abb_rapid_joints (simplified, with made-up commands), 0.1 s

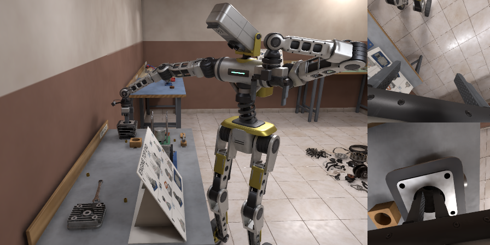R joints 54 79 -94 40 -61 60 -2, 272 -709 845, 0 0 -100, -71 -70 -1, 19. L joints 144 65 -119 121 -61 98 -128, 330 270 1183, 0 0 -100, 0 100 0, 110. Torso joints 479. Base. Camera 1298 727 1431, -70 -64 -32, -68 74 0
T_ROB_R: MoveAbsJ [53.7,79.4,-94.0,39.9,-61.0,60.5,-1.6], v10, fine, tool0;
T_ROB_R: g_MoveTo 18.5;
T_ROB_L: MoveAbsJ [144.2,64.5,-118.8,120.5,-60.9,97.7,-127.9], v10, fine, tool0;
T_ROB_L: g_MoveTo 110.0;
Set_torso [478.8];
Set_base [0.0,0.0,0.0];

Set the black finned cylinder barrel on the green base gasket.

T_ROB_R: MoveAbsJ [53.3,79.1,-94.1,39.8,-60.9,59.9,-1.6], v40, fine, tool0;
T_ROB_L: MoveAbsJ [144.2,64.6,-118.8,120.6,-60.9,97.7,-127.9], v10, fine, tool0;
Set_base [-0.1,0.0,0.0];
